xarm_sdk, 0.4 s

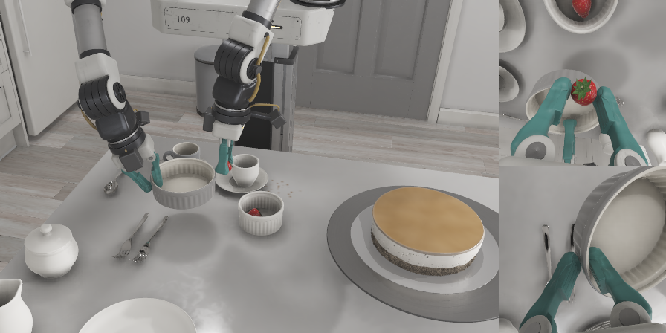R 521 -66 92, -12 34 -93, -32 88 36, 6. L 499 74 146, 6 -12 -99, 100 5 6, 23. Camera 1323 303 676, -83 -18 -53, -22 98 1
right.set_servo_cartesian([520.8, -65.7, 91.7, 158.9, 0.2, -160.3])
right.set_gripper_position(65)
left.set_servo_cartesian([499.1, 73.6, 146.4, 176.6, 6.8, 92.6])
left.set_gripper_position(274)

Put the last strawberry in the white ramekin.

right.set_servo_cartesian([520.8, -66.1, 92.7, 158.6, 0.3, -160.4])
right.set_gripper_position(0)
left.set_servo_cartesian([476.0, 136.9, 121.1, 179.3, 2.1, 109.5])
left.set_gripper_position(204)
